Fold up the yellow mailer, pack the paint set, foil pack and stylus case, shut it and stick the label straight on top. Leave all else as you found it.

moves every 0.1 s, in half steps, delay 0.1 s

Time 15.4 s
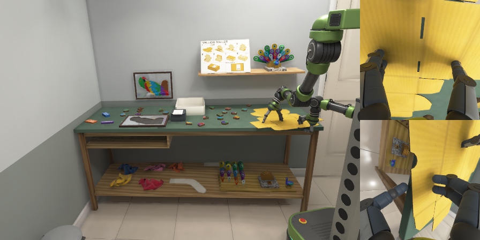C519 R718677685478577560474436572044t500469629i512530630m488530630e782625599 L673671712499600504402500480126t500576645i512422645m488424646e682609627

L501526486495502504500i500509503m500506502
Lt500499501i500510504
Lm500506503
L498526491t500498501i500510504
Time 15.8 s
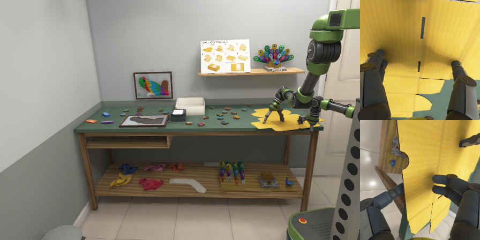C519 R718677685478577560474436572044t500469629i512530630m488530630e782625599 L673671710499600503402500480126t500576645i512423645m488425646e682609627

Li500511504m500506503
Lt500497501
Li500512505m500507503
hold
Li500513505
R498502504 Lt500497501m500508502
Li500514504
Li500514505
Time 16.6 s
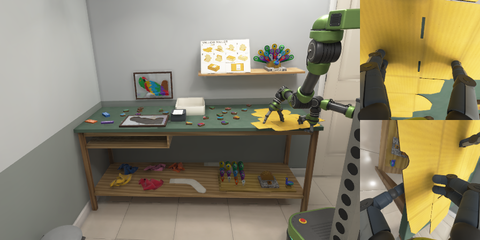C519 R718677685478576561474436572044t500469629i512530630m488530630e782625600 L673671710500600503402500480126t500576645i512424646m488425646e682609627

Lt500496502i500515505m500508503
R498500501
hold
Lt500495502i500516505
R500490500 L498528491
R504468499 L499532493496502508500i500517505m500509503
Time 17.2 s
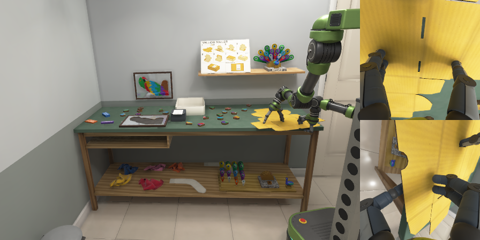C519 R718677686478576560474436572044t500469629i512530630m488530630e782625600 L673671710500600503402500480126t500576645i512424646m488425646e682609627

R507450505503498500500 Lt500495502
R506444513513492502500 L499534493i500518506m500509504
R502446524517484504500 Lt500494503
R499448533515474503500
